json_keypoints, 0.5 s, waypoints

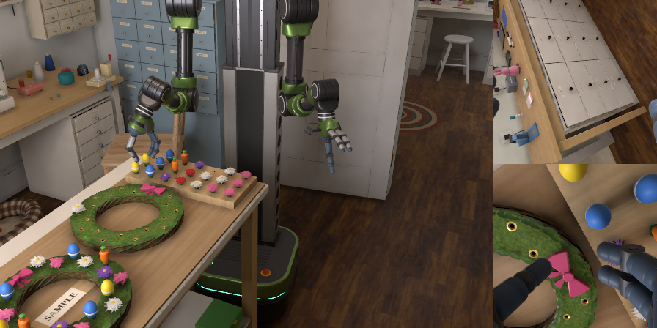R 525 -219 1006, 1 -1 -100, -84 55 -1, 39, tips 0 -29 146, 12 27 146, -12 27 146. L 458 438 1048, 71 41 -56, -49 -28 -83, 126, tips 0 75 145, 12 -74 147, -12 -74 147. Base. Camera 1920 541 1795, -85 -24 -47, -27 96 0
{"right": {"points": [524.0, -218.5, 1126.0, 549.8, -235.5, 1006.4, 500.5, -203.2, 1005.7], "thumb": [0.0, -28.9, 145.7], "index": [11.5, 27.1, 146.1], "middle": [-11.5, 27.2, 146.1]}, "left": {"points": [372.6, 388.7, 1115.3, 422.8, 417.7, 987.3, 494.0, 459.1, 1108.0], "thumb": [0.0, 75.2, 145.4], "index": [11.5, -74.1, 146.5], "middle": [-11.5, -74.1, 146.5]}, "base": [0.0, 0.0, 0.000]}

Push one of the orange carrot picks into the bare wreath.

{"right": {"points": [365.8, -139.0, 1117.0, 390.6, -155.5, 997.1, 341.5, -123.5, 996.9], "thumb": [0.0, -28.5, 145.2], "index": [11.5, 26.7, 146.2], "middle": [-11.5, 26.7, 146.3]}, "left": {"points": [372.7, 388.8, 1115.3, 422.9, 417.7, 987.3, 494.1, 459.1, 1108.0]}}
